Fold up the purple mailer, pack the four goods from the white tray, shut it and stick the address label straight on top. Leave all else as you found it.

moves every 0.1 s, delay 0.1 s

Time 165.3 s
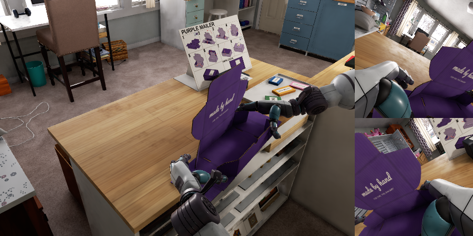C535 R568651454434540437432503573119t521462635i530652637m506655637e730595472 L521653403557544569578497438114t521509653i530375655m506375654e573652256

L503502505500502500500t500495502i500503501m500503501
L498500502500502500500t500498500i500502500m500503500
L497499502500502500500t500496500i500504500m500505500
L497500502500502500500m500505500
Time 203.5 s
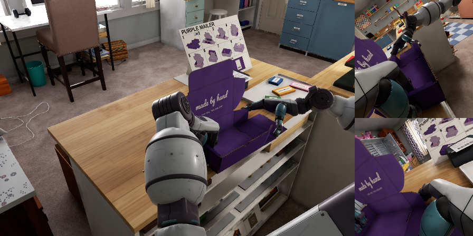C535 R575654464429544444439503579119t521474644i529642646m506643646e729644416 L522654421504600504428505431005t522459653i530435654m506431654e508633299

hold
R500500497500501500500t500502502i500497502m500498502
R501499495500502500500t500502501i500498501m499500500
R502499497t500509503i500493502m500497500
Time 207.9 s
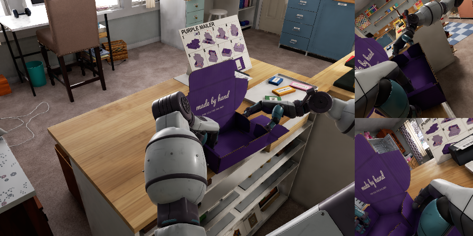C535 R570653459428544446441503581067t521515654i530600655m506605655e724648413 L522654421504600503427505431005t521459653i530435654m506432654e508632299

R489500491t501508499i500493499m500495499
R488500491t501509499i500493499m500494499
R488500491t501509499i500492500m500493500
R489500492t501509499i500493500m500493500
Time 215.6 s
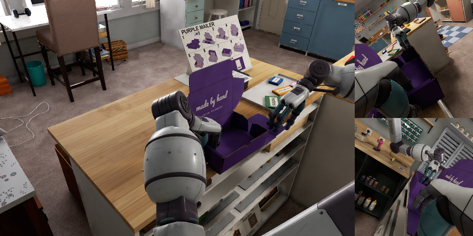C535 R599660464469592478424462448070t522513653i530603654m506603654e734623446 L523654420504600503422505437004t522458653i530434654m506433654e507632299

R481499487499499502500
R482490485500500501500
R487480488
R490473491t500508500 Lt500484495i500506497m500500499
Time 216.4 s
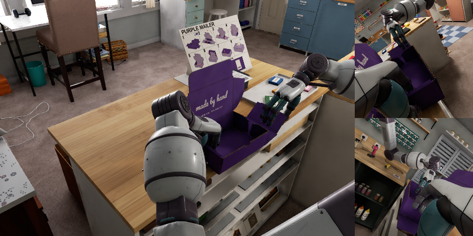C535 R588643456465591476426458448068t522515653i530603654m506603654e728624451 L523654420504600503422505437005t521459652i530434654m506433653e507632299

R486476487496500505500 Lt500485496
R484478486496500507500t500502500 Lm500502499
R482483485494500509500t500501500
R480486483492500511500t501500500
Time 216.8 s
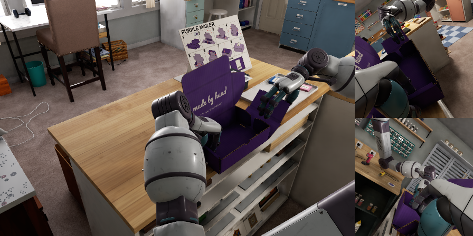C535 R581633450457585470430448451066t521517653i530603654m506603654e723628449 L523654420504600503422505437005t521460653i530436653m506433653e507632299

R479491482491500512500
R478494481492500513500t500499500
R477498480493500511500t500499500 Lt502483495i499505498
R480501484494500508500t500501500i500498500m500498500
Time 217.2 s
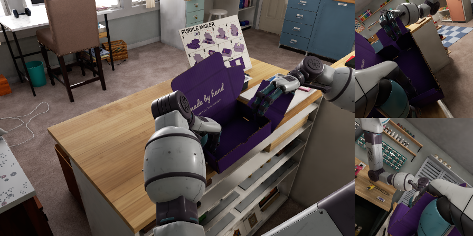C535 R572630442444573461440432458075t521508653i530603654m506603654e716639441 L523654420504600503422505437006t520461653i530437653m506433653e507632299

R497499504495500506500t500502500i500495500m500495500 Lm500501500
R517495527496500506500t499502500i500495500 L503500501
R529493540497500506500i500495500m500495500 Lt503482495
R532494542497500505500t500507500i500498500m500500499 Li500506498
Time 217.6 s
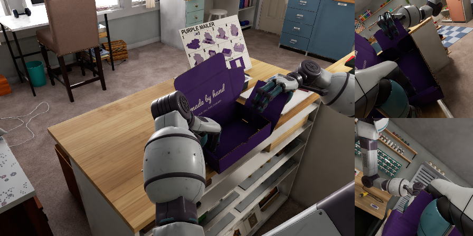C535 R574628447439567457445425462071t522507653i530598655m506598654e715641438 L523654420504600504422506437005t521460653i530435653m505432654e507632299

R532496542497500504500t500508500i500498500m500501500 Lt502484495i500507497
R531500541497500503500t500511500i500496500m500498500 Li500508497m500503499
R530510540498500502500t500509500i500494500m500496500e507494503
R530519538499500502500t500509499i500494499m500495499e506495503
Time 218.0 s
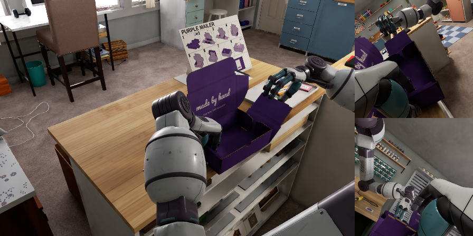C535 R588628467434560455450420466056t522518653i530593655m506596654e720639437 L523654420504600504422506437005t521458653i531434654m505431654e507632299

R530524537499499502500t500509499i500496499m500497500e503497503
R528526535499499501500t499499500i500505500m500502500e500498504
R518532526499500501500m500503501e496501501
R509537515
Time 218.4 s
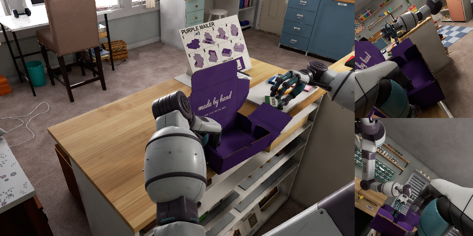C535 R599639480432557453454418468053t521521653i530595654m506595654e720639437 L523654420504600503422505437005t521457653i531434654m505431654e507632299

R503526506
R501509502
R500501500
hold
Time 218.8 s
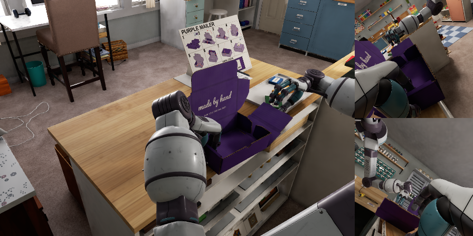C535 R600646482432557453453418467056t521520653i530596654m506596655e718640437 L523654420504600503422505437005t521457653i531433654m505431654e507632299

R501501499t500503500i500499500m500498500
R505504495502502496500t500506500i500496500m500495500
R509507490505504493500m500495500 Lt503487496m501504498
R511508488506505491500t500504500i500496500m500495500
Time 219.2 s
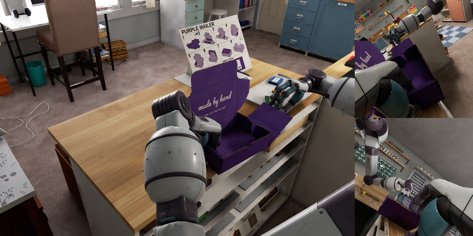C535 R601648480435562457448422466047t521525653i530593654m506592655e723639435 L523654420504600503422505437005t521457653i531433654m505431654e507632299

R509508487505505492500t500503500i500496500m500496500
R501508487503503495500t500499500i500501500m500499500
R492507487t500501500i500500501
R486499487499500503500t500499500i500502500m500502500
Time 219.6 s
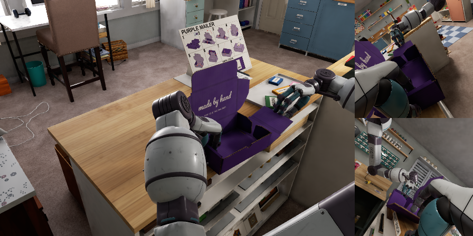C535 R603651475438569463440428465044t521526653i530591654m506589655e729637431 L524654420504600503422505437005t522458653i531433654m506431654e507632299

R483490488497501506500t500496500i500503500m500505500e492509493
R483486488496501506500t500494500i500505500m500506500
R482486487496500506500
R480488486497500506500
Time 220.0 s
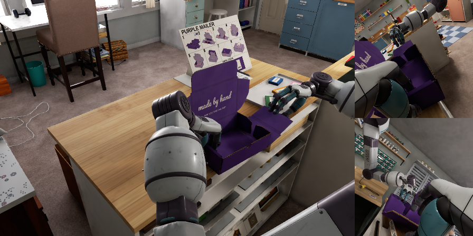C535 R595646469432562461446422469054t521521653i530596655m506595655e725641428 L523654420504600503422505437005t522458653i531433654m506431654e507632299

R478491485497500505500
R477492484
R477493484499500502500
R478494484
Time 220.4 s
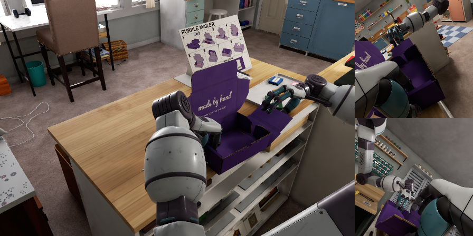C535 R585642462430558459450418471055t521520653i530596655m506596655e719646426 L523654420504600503422505437005t522458653i531434654m506431654e507632299

R477494484e490505500
R477495484e490504502
R477498484501500499500
R476501483
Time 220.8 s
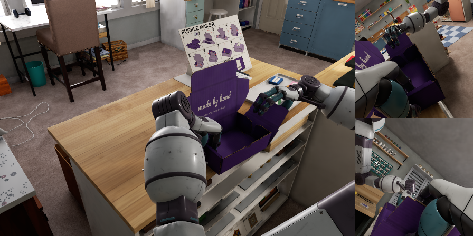C535 R575641455430558459450419471056t521519653i530596655m506596655e714648426 L523654420504600503422505437005t522458653i531434654m506431654e507632299

R477503484502500498500t501502500i500498500m500498500
R484504489504500494500t501505500m500499500
R493503495506501490500t501508499i500496499m500498499
R496504497506501489500
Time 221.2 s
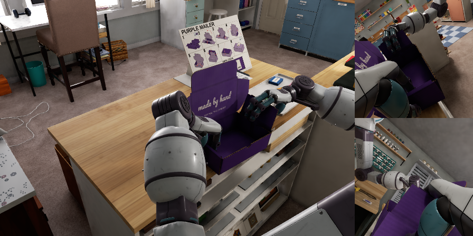C535 R569642450436567462443425466052t521522653i530594654m506594654e713646431 L523654420504600503422505437005t522458653i531434654m506431654e507632299

R497504498506500490500i500497500m500499500
R498502498504500493500t501504500i500498500m500499500
R499501499i500498500
Rt500503500i500498500m500499500
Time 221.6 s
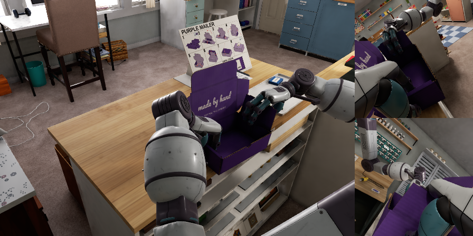C535 R568643450443575467435434462046t521526652i530591654m506593654e714642437 L523654420504600503422505437005t522458653i531434654m506431654e507632299

Ri500499500m500499500
R499499500t501501500
R497491500500500500500t501500500i500501500
R496481500500499499500m500501500 Lt503486495i499509496m500504498
R495474500501499499500t500501500i500501500m500502500
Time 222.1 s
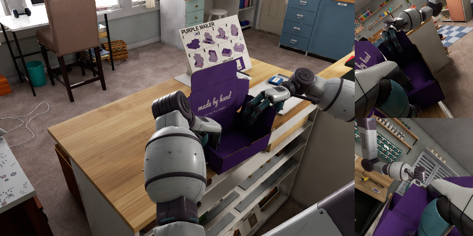C535 R568641450444576467434435462047t521524653i530591654m506592654e713641440 L523654420504600503422505437005t522458653i531434654m506432654e507632299

R494473500t500501500i500502500m500502500
R492473498t500501500i500502500m500502500
R490475496500500500500t500499500i500504500m500504500
R485483492t500495500i500508500m500507500
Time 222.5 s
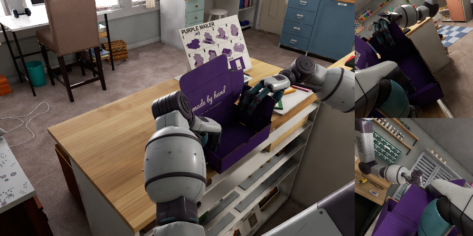C535 R565629450445577467434436461052t521521653i530593654m506595654e710638446 L523654420504600503422505437005t522460653i530435653m506433653e507632299

R481492488500500499500t501490500i500513500m500510500 Lt503483495i499507498m500501500
R479502486501500497500t501490500i500514500m500508500
R480509486503500496500t502494500i500507500
R482516487503500495500t502502500i500500501 Lt502482495m500502499
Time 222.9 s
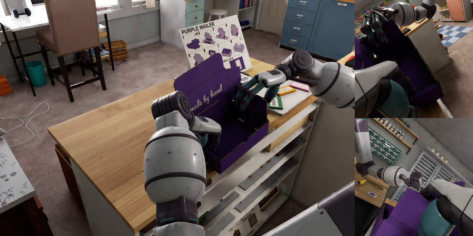C535 R558627445449580469431440459084t519503653i530608654m506605654e703638451 L523654420504600503422505437006t522462653i530437653m506434653e507632299

R483520487502500496500t503507500i500497500 Li500503498
R485521489501500497500t503512501 Lt502479494i500504498
R489518491500500499500t504516501
R498500497497500504500t504521501
